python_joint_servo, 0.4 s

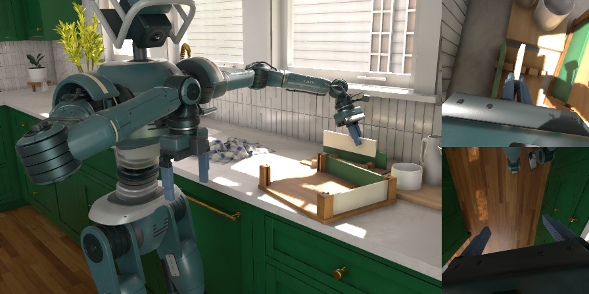R joints 87 52 -72 135 -81 102 -96, 306 -174 199, 0 0 -100, 0 100 0, 110. L joints 67 89 -79 61 -61 60 -54, 419 668 104, 46 -14 -87, -29 -96 0, 7. Torso joints 487. Base. Camera 894 -890 545, -55 79 -27, 83 56 -4
right.servo_j([1.511, 0.914, -1.259, 2.362, -1.407, 1.782, -1.681])
right.gripper.move(0.110)
left.servo_j([1.162, 1.558, -1.376, 1.070, -1.062, 1.046, -0.945])
left.gripper.move(0.007)
torso.move(0.487)
base.move(0.000, 0.000, 0.000)

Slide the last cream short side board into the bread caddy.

left.servo_j([1.214, 1.642, -1.291, 1.212, -1.093, 1.236, -1.051])
left.gripper.move(0.000)
